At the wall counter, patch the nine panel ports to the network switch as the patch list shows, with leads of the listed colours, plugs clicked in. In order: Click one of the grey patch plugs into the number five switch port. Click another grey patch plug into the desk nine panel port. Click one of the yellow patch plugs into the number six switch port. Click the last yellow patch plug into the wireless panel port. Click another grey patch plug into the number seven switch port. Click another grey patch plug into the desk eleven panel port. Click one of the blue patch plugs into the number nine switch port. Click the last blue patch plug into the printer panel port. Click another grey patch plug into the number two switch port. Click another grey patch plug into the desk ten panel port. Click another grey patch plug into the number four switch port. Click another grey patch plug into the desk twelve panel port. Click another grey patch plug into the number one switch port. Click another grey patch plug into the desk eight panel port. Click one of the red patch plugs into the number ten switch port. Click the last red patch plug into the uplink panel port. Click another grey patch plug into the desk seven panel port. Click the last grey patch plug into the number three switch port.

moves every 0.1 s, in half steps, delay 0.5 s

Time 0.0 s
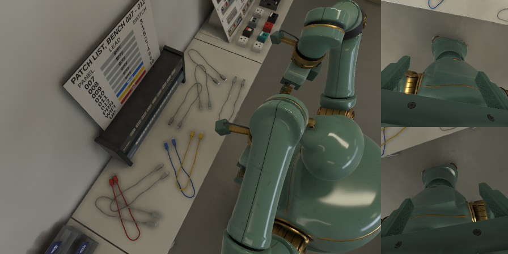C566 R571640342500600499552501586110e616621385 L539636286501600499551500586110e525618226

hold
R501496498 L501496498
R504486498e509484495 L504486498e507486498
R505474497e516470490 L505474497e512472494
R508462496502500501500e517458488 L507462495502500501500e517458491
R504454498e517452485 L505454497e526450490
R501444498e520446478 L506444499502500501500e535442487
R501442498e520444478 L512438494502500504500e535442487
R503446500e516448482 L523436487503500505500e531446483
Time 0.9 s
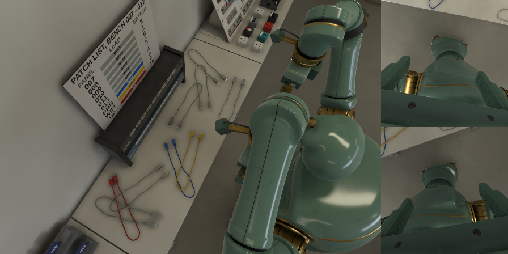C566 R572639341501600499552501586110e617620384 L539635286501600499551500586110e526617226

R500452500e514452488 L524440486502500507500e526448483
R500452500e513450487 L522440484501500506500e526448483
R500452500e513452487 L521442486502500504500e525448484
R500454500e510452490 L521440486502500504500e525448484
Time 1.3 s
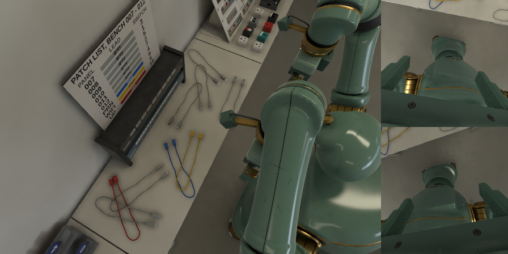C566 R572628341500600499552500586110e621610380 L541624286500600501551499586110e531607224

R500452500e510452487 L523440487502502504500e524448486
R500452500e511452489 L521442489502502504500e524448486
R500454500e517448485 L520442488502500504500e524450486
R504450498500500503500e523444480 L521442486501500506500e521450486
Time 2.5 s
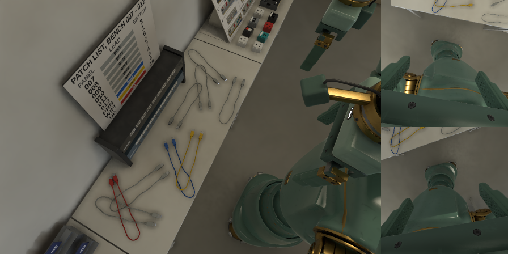C566 R573598340499600499552501585110e629577372 L554588278490599507551499586110e547573214

hold
hold
R503498500 L504498498
hold
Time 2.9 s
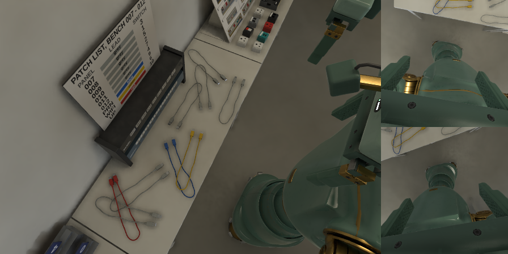C566 R574593340498600500552501585110e629571373 L556582277489599507551500586110e548566213

hold
L500502500500502497500
L502504501502502494500
L503506502502502491500
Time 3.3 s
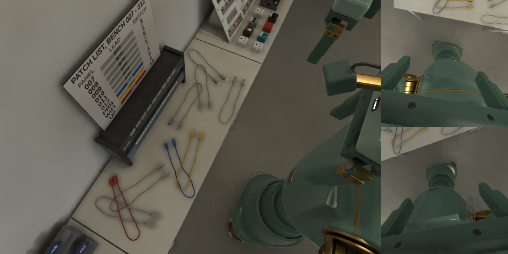C566 R574593340498600500552501585110e629571373 L555582277489599507551500586110e548566213

L503506502502502491500
L502508504501502488500
L505510504503502487500
L505510504502504484500e465520506
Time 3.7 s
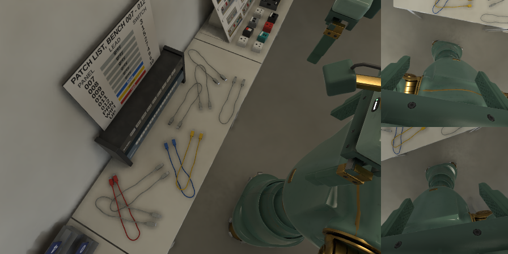C566 R574593340498600500552501585110e629571373 L555583277490599507552499586110e548566213

L506512502504504482500e462524506
L504512501503502480500e461526505
L506512499504502478500e459530503
L506510499504500475500e456532504
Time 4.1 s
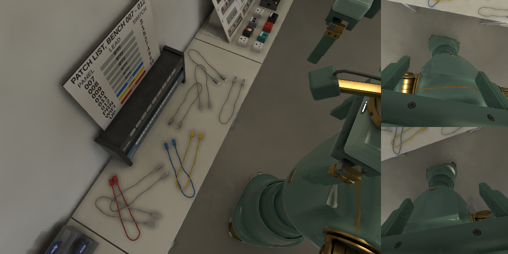C566 R574593340498600500552501585110e629571373 L556584278498600508553494585110e544568213

L507510498504500472500e453538501
L507510495505500471500e453542501
L505508491505500468500e453548499
L503506490504498465500e453552499
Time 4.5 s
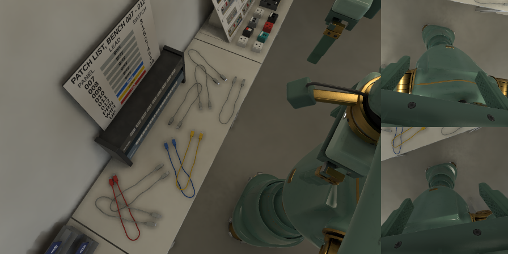C566 R574593340498600500552501585110e629571373 L557587278511599510553486584110e537572214

L503504487504496462500e452558496
L501502483504494462500e454562494
L499500479502494461500e458566492
L497496475502492458500e461570488
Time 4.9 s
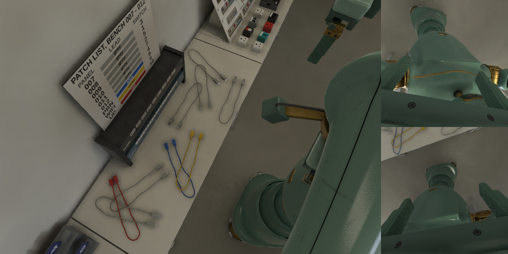C566 R574593340498600500552501585110e629571373 L558589277529595514549473583110e528580215

L495494471499492456500e466574481
L492492468497490455500e469578481
L490492464496488453500e474582477
L488492460494488452500e481582472
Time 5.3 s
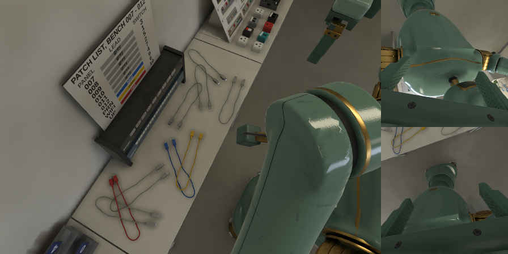C566 R574593340498600500552501585110e629571373 L558590274552583518537459583110e518592214

L486490456493486451500e488582467
L483488454490486451500e496582463
L483488451487486452500e501580463
L482486448485486450500e510576455
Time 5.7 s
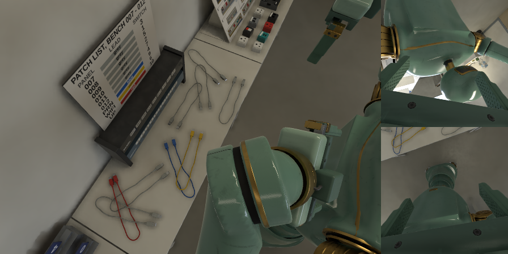C566 R574593340498600500552501585110e629571373 L557589268574563522517451585110e511607210

L484486446481486450500e517572452
L485486448478488450500e523564452
L487486449475490450500e530556445
L490484451473490451500e536548444
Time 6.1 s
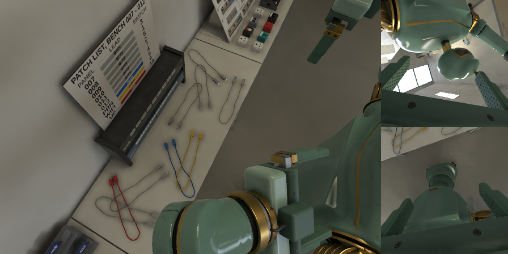C566 R574593340498600500552501585110e629571373 L553587259589536528491455589110e508624203

L493480454470492451500e539540447
L498478458469494452500e542528447
L502476466466496453500e545518446
L505474474461500452500e545508449
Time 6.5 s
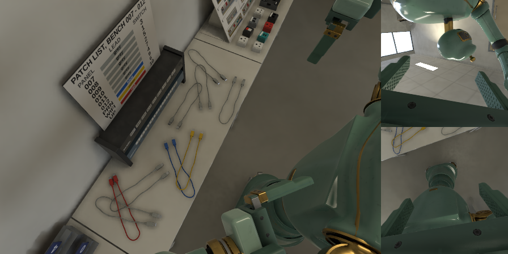C566 R574593340498600500552501585110e629571373 L550584248594508534468475592110e511639193

L508472481459502452500e544498453
L510470490457504454500e543488455
L512468501456508453500e539476460
L514466514453512453500e534470463
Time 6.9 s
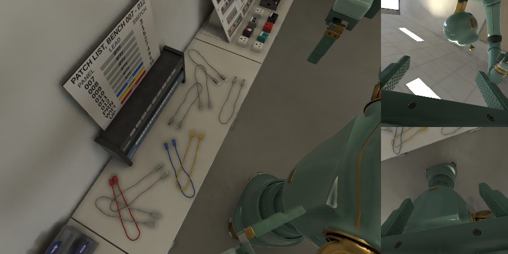C566 R574593340498600500552501585110e629571373 L548580239589484542459509591110e520647181

L514466524451514452500e532458469
L515468532450516450500e527458475
L515472542448520449500e517454485
L512474553448522446500e507456495
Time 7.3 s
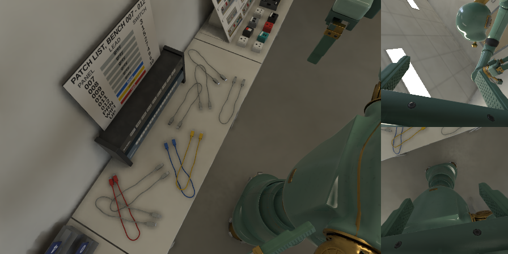C566 R574593340498600500552501585110e629571373 L550574236582468548470548582110e529647171

L499472563447524441500
L472468572448524424500e496454505
L425466579451518403500e489470507
L380476579458508391500e486486512
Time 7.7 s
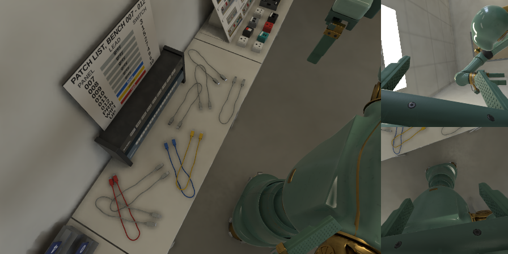C566 R574593340498600500552501585110e629571373 L553567241575459553501580560110e536639164

L346498573465498389500e488498509
L331530563466492392500
L327566558464490393500
L334600550462488396500
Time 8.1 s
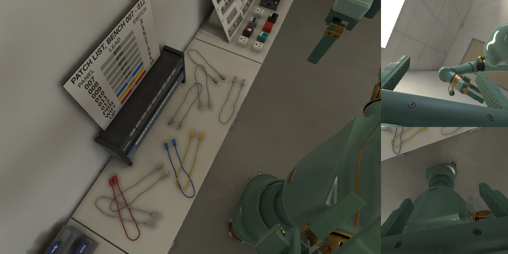C566 R574593340498600500552501585110e629571373 L550561255562448559549584523110e536628164

L347638543458488398500
L368666529453486405500
L396682512450486418500
L424682494447486435500
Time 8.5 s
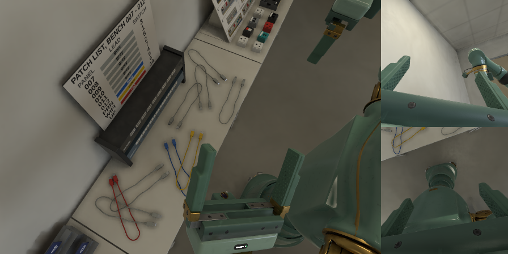C566 R574593340498600500552501585110e629571373 L519563270514436575596528506110e534626166

L447676476446488452500
L466666466446492465500
L478660460446494475500
L488652457445498482500e511544496
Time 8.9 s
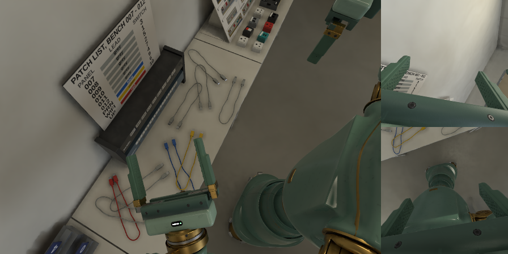C566 R574593340498600500552501585110e629571373 L490592279472468590592463515110e534628166

Re500500503 L496642456447502489500e507548498
L505630458449506493500e505548504
L511626460449510493500e502540504
L517616465451514495500e498540509
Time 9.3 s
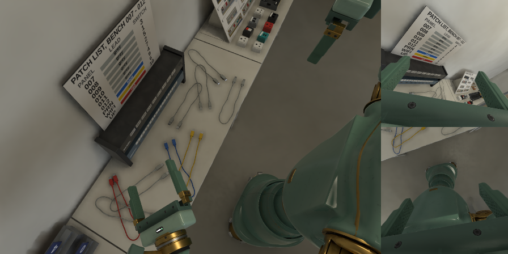C566 R574593340498600500552501585110e629571373 L480628275462513592575446539110e536636164

L523608467455516495500e496536512
L525596471458518495500e494534513
L527588473461518495500e492534517
L526578477462520496500e491532518
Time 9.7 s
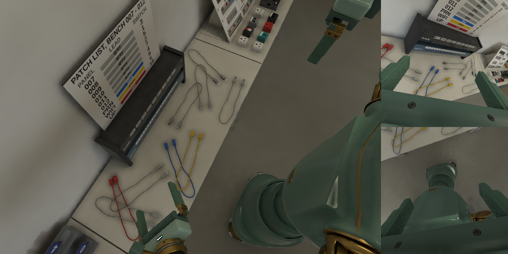C566 R574593340498600500552501585110e629571373 L479657266466547581573459555110e538646163

L526572480466522498500e491528518
L524562483467522500500e490526520
L522554484470522499500e488526521
L518546486473522499500e487522520
